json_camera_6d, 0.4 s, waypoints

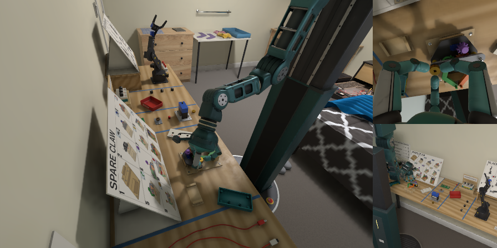R 53 138 632, -4 77 64, 41 -57 71, 25, tips 0 -21 136, 18 10 136, -18 10 136. Base. Camera 565, 5 -77 -64
{"arm": {"position": [0.053, 0.138, 0.632], "rotation": [-0.910, -0.295, 0.291, 0.412, -0.572, 0.709], "gripper": 0.025, "thumb": [0.000, -0.021, 0.136], "index": [0.018, 0.010, 0.136], "middle": [-0.018, 0.010, 0.136]}, "base": [0.000, 0.000, 0.000]}

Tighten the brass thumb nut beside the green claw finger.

{"arm": {"position": [0.052, 0.138, 0.632], "rotation": [-0.967, 0.134, -0.218, -0.253, -0.629, 0.735], "gripper": 0.025, "thumb": [0.000, -0.020, 0.136], "index": [0.018, 0.011, 0.136], "middle": [-0.018, 0.011, 0.136]}, "base": [0.000, 0.000, 0.000]}
